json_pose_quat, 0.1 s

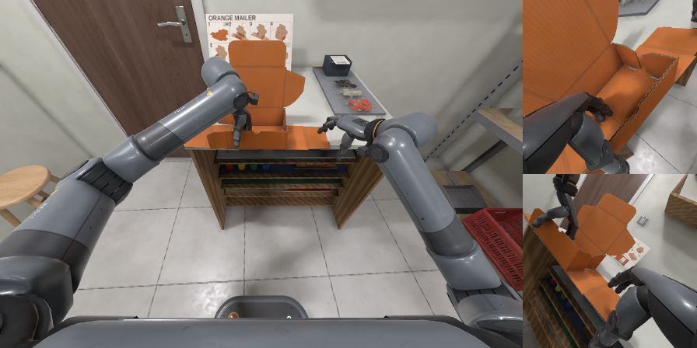R 578 -228 848, 30 17 -94, 86 37 35, 90, tips 17 -6 124, 28 100 125, 6 100 124, -17 100 121. L 624 67 831, -28 6 -96, -93 25 28, 78, tips 17 2 124, 28 -93 124, 6 -93 124, -16 -86 121. Base. Head 0 50. Camera 125 -1 1228, 64 0 -76, 0 -100 0
{"right": {"position": [0.578, -0.228, 0.848], "rotation": [0.082, 0.538, 0.824, 0.157], "gripper": 0.090, "thumb": [0.017, -0.006, 0.124], "index": [0.028, 0.100, 0.125], "middle": [0.006, 0.100, 0.124], "ring": [-0.017, 0.100, 0.121]}, "left": {"position": [0.624, 0.067, 0.831], "rotation": [0.094, 0.603, -0.785, -0.108], "gripper": 0.078, "thumb": [0.017, 0.002, 0.124], "index": [0.028, -0.093, 0.124], "middle": [0.006, -0.093, 0.124], "ring": [-0.016, -0.086, 0.121]}, "base": [0.000, 0.000, 0.000], "head": [-0.001, 0.872]}

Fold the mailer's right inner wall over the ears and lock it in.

{"right": {"position": [0.557, -0.231, 0.826], "rotation": [0.101, 0.570, 0.800, 0.156], "gripper": 0.096, "thumb": [0.017, -0.019, 0.119], "index": [0.030, 0.112, 0.120], "middle": [0.006, 0.113, 0.122], "ring": [-0.018, 0.112, 0.118]}, "left": {"position": [0.621, 0.069, 0.816], "rotation": [0.109, 0.602, -0.781, -0.126], "gripper": 0.076, "thumb": [0.017, 0.001, 0.124], "index": [0.028, -0.091, 0.125], "middle": [0.006, -0.094, 0.125], "ring": [-0.016, -0.087, 0.121]}, "head": [-0.003, 0.873]}
